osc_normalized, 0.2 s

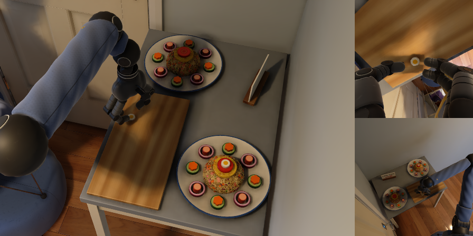R 457 -491 43, -1 0 -100, -100 -8 1, 40, tips 0 -31 159, 15 31 160, -15 31 160. Base. Camera 55 -1270 1181, 36 48 -80, 81 -58 2

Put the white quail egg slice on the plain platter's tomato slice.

[0.003, 0.002, -0.039, 0.000, 0.000, 0.000, 0.58, 0.000, 0.000, 0.000, 0.000, -0.016, 0.000, 0.000, -0.016, 0.000, 0.000, 0.000, 0.000]
